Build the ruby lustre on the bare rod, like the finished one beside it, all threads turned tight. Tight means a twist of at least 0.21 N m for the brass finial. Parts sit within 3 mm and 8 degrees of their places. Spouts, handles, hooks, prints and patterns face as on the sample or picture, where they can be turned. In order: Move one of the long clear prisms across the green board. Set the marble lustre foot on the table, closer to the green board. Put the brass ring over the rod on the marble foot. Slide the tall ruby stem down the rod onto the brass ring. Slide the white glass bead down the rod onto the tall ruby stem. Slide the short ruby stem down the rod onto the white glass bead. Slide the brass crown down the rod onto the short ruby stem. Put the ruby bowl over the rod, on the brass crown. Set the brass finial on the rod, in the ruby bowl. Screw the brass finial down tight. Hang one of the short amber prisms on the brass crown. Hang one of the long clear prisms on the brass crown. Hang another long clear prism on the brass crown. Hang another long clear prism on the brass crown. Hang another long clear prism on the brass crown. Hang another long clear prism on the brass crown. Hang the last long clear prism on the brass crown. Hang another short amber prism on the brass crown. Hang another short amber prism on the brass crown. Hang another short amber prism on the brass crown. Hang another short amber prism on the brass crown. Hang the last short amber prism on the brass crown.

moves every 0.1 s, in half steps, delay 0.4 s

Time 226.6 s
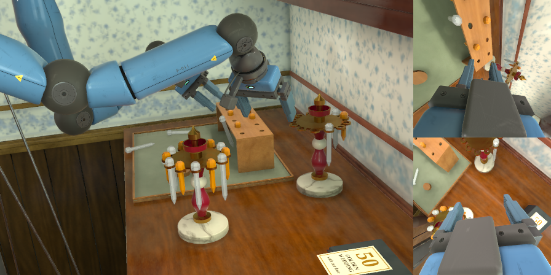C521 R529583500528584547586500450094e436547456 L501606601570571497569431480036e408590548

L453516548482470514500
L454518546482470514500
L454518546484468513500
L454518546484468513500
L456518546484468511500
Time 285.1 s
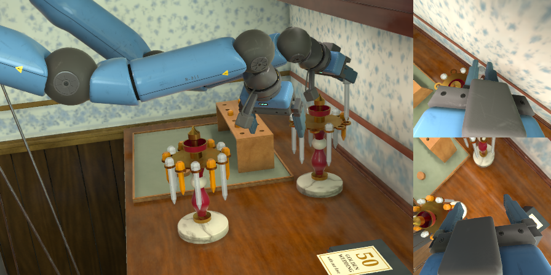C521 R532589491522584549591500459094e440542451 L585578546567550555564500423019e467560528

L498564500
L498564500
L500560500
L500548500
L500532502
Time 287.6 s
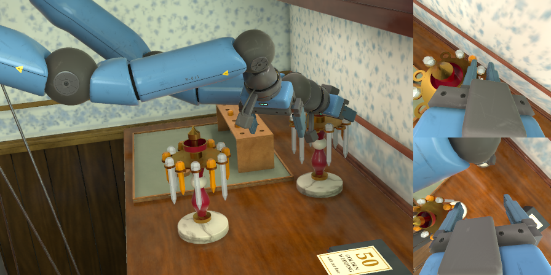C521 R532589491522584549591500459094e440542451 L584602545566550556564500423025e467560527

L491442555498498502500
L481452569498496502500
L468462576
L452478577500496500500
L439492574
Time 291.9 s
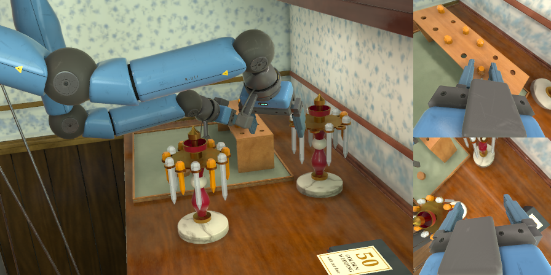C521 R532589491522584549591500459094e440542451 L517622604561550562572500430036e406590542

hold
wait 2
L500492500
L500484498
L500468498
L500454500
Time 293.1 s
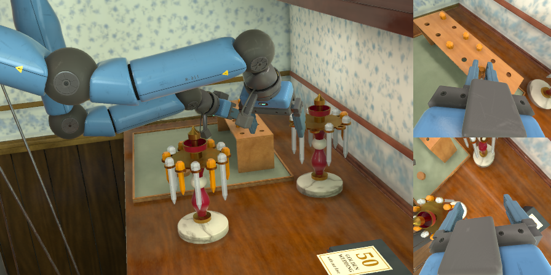C521 R532589491522584549591500459094e440542451 L517616604561550562571500430019e406590542

L532446445500506500500
L540454427500508500500
L546460415500510500500
L547462411500512500500
L549464408500514500500
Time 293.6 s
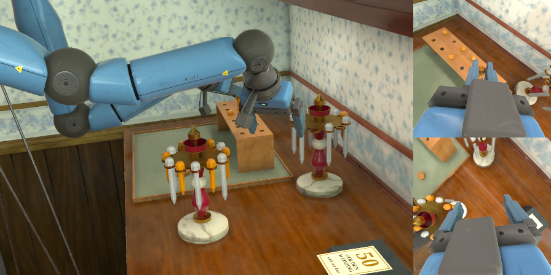C521 R532589491522584549591500459094e440542451 L520597599561550561570500429019e409590542

L547464409500518500500
L547462409500524500500
L549462408500528498500
L552466412500530500500
L559474419500532500500
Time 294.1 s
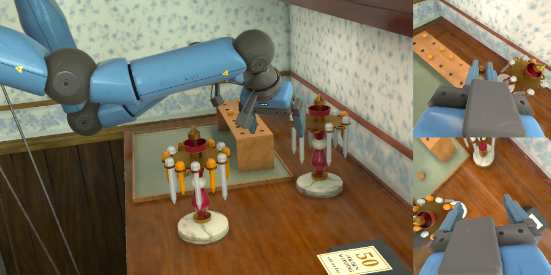C521 R532589491522584549591500459094e440542451 L532586576567550555563500422019e419588541

L569482427500532500500
L579492439500528500500
L590502451500524500500
L593512465500520498500
L589518476500514498500
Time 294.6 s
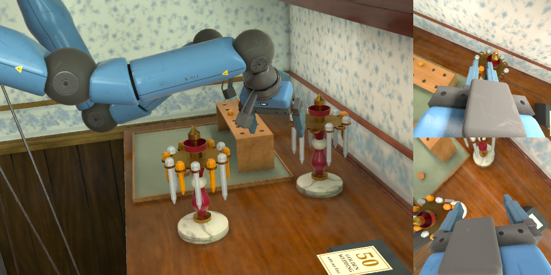C521 R532589491522584549591500459094e440542451 L546577551579550536541501409019e430585537

L575524487500510500500
L556528493500508500500
L534530497
L516526501
L506516501
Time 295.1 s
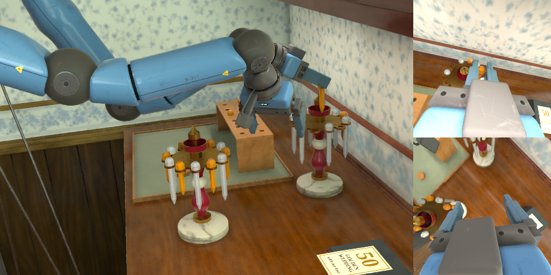C521 R532589491522584549591500459094e440542451 L571578538585549519521501402019e446578535

L500510502
hold
hold
hold
hold
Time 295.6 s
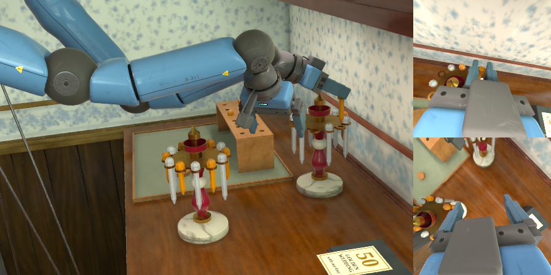C521 R532589491522584549591500459094e440542451 L580585537585549516518501402019e452574535

hold
L500500500500502500500
hold
L498502500
L498504500
L500510500
L500516500
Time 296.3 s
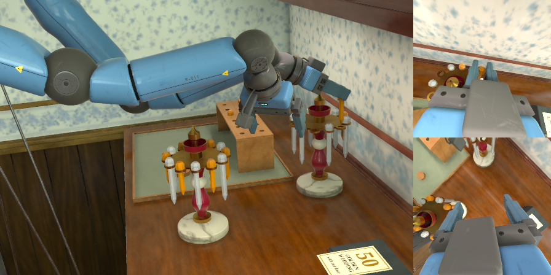C521 R532589491522584549591500459094e440542451 L580586537586549515517501401019e452574535

L500528500
L500540502
L498548500
L498550500
L500544500
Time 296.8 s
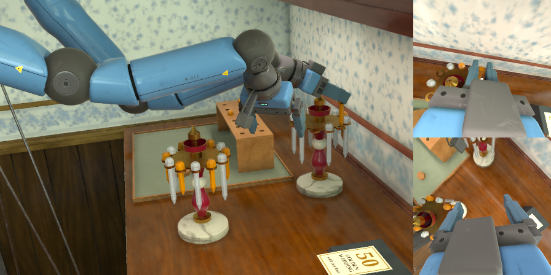C521 R532589491522584549591500459094e440542451 L580588537586550515517501401019e451575535

L500532500
L500516500
L500508500498500500510
L500502500498500500505
hold
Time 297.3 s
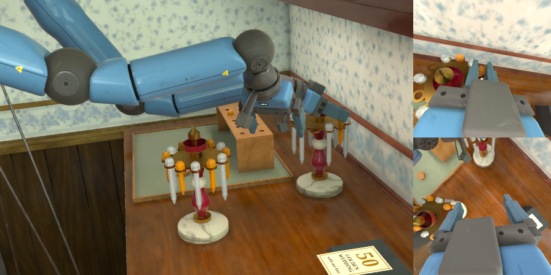C521 R532589491522584549591500459094e440542451 L580601537586549515517501401019e450576536

hold
hold
hold
hold
hold
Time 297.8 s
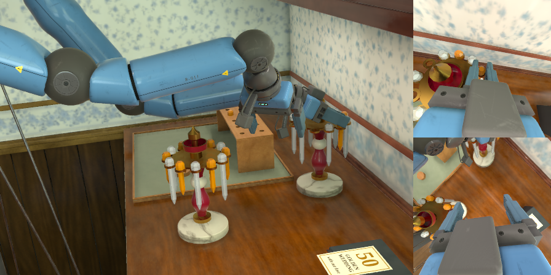C521 R532589491522584549591500459094e440542451 L580603537585550515517500401019e450576536

L494496499
L487492498
L478486494500498500500
L471478489
L459472490500494500500
L448470496500490500512
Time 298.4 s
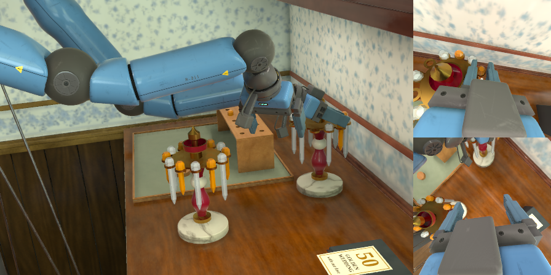C521 R532589491522584549591500459094e440542451 L579603537586550515517500401024e450576536

L441474510500488500500
L435480523500488500500
L431490543500488500500
L426498560500488500500
L426504568500488500500
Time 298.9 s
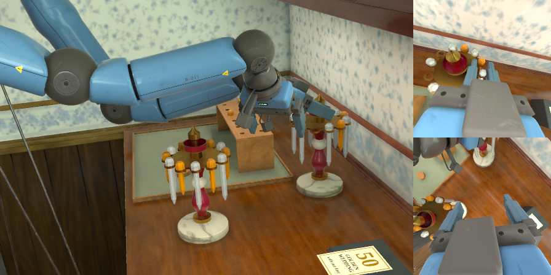C521 R532589491522584549591500459094e440542451 L568596536585550519522500403024e442580535

L426506570502488500500
L429508572502490500500
L431510573500490500500
L433512573500490500500
L434514575500492500500
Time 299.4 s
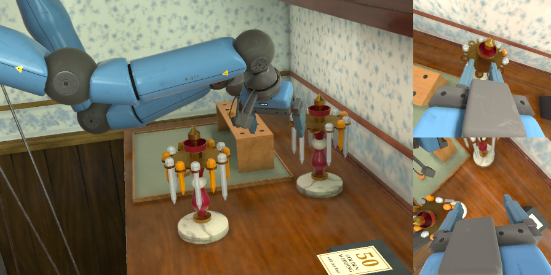C521 R532589491522584549591500459094e440542451 L549595550582550529533500406036e425587538

L436514576500492500500
L441516579500490500500
L445520581500490500500
L452524583500490500500
L462528585500488500500
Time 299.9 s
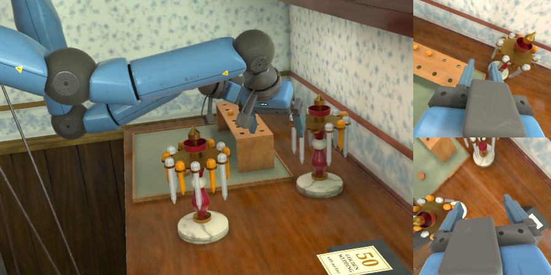C521 R532589491522584549591500459094e440542451 L530598571579550535541500409036e408590541

L475530587500488500500
L490536584502490502500
L502538579502492502500
L512534567500492500500
L515528552
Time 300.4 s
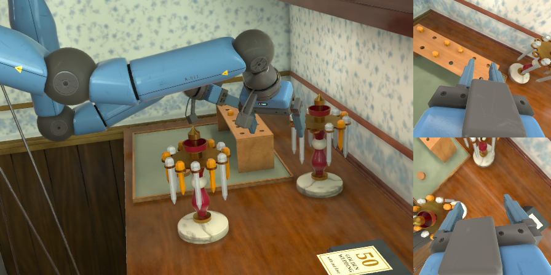C521 R532589491522584549591500459094e440542451 L517605594576550543549499413036e399590539

L511520534500496500500
L506510519
L504502507
hold
hold
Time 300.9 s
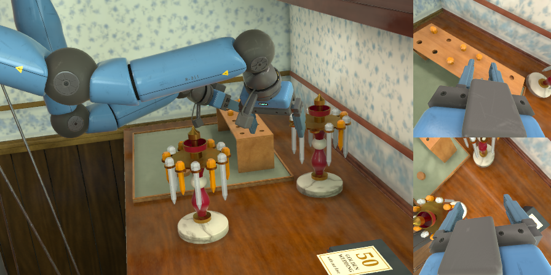C521 R532589491522584549591500459094e440542451 L519614612573550547555500416036e407590543

hold
hold
L505504503
L512508508
L521514514
L528520519
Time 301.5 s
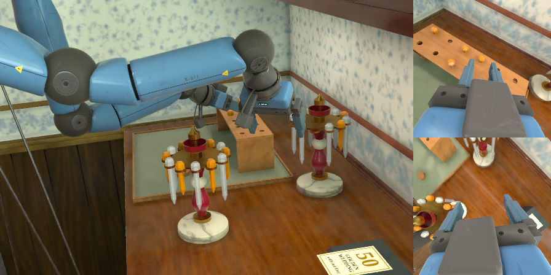C521 R532589491522584549591500459094e440542451 L519615614572550548555500417036e408590545

L531522522
L529522521
L524516516
L517510511
L509506506
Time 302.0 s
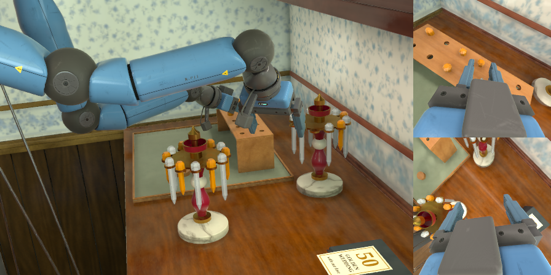C521 R532589491522584549591500459094e440542451 L525619618572550548555500417036e413589547

L503504504
hold
hold
L500498500500500500471
hold
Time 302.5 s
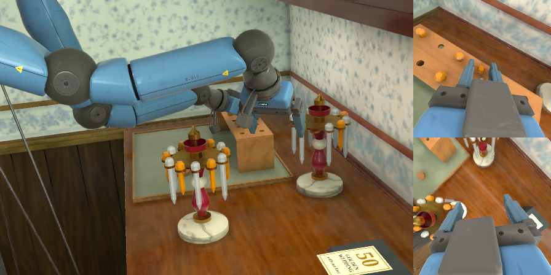C521 R532589491522584549591500459094e440542451 L530623621572550548555500417036e419588551

hold
L500500500
hold
hold
hold
hold
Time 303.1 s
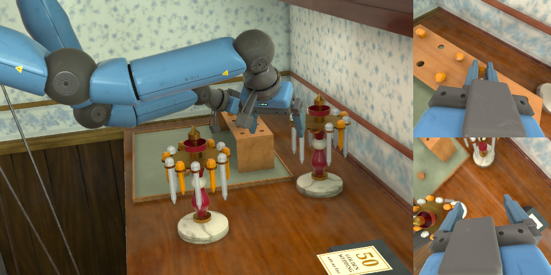C521 R532589491522584549591500459094e440542451 L530622621572550548555500417020e419588551

hold
hold
L500500502
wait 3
L500494500
L500484500
L500470500
L500456500
L500442500
L502432498
L505430493
